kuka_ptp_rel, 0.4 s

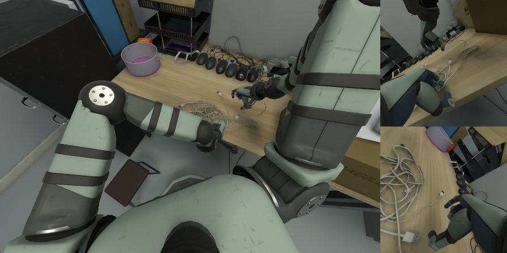R joints 149 11 -46 131 -42 8 -41, 407 -366 804, 0 1 -100, 100 8 0, 41, tips 13 3 98, 13 76 98, 6 37 62, -8 34 55. L joints 108 -20 74 109 49 37 4, 298 -242 764, -7 -33 -94, -81 56 -14, 7, tips 15 -26 91, 15 -53 92, 5 -36 62, -8 -34 55. Torso joints 569. Camera 115 -24 1283, 45 -16 -88, -33 -94 0

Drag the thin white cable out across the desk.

R: PTP_REL {A1 -0.02, A2 0.07, A3 -0.03, A4 -0.07, A5 -0.02, A6 -0.05, A7 -0.02}
L: PTP_REL {A1 4.86, A2 5.51, A3 -0.32, A4 -9.56, A5 -7.38, A6 -20.36, A7 -23.41}
L: GRIP(6.6)
